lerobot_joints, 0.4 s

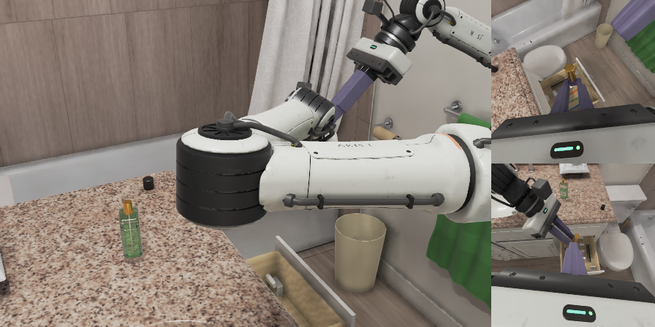R joints 79 4 -60 84 -98 74 -4, 474 181 537, 7 68 -73, 98 -19 -8, 0. L joints 113 77 -120 130 -114 51 40, 475 261 418, 56 -22 -80, -37 -93 -1, 19. Torso joints 326. Camera -261 713 900, 80 -40 -45, -45 -89 0
{"right_j1.pos": 79.0, "right_j2.pos": 4.3, "right_j3.pos": -60.4, "right_j4.pos": 83.7, "right_j5.pos": -97.8, "right_j6.pos": 74.2, "right_j7.pos": -3.8, "right_grip.pos": 0, "left_j1.pos": 113.0, "left_j2.pos": 76.8, "left_j3.pos": -119.6, "left_j4.pos": 130.4, "left_j5.pos": -114.0, "left_j6.pos": 51.0, "left_j7.pos": 40.3, "left_grip.pos": 15, "t1.pos": 325.6}

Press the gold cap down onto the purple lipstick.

{"right_j1.pos": 81.1, "right_j2.pos": -6.4, "right_j3.pos": -65.7, "right_j4.pos": 72.5, "right_j5.pos": -105.5, "right_j6.pos": 72.8, "right_j7.pos": -2.3, "right_grip.pos": 0, "left_j1.pos": 108.6, "left_j2.pos": 78.7, "left_j3.pos": -120.3, "left_j4.pos": 135.2, "left_j5.pos": -130.3, "left_j6.pos": 44.7, "left_j7.pos": 51.5, "left_grip.pos": 0, "t1.pos": 326.5}
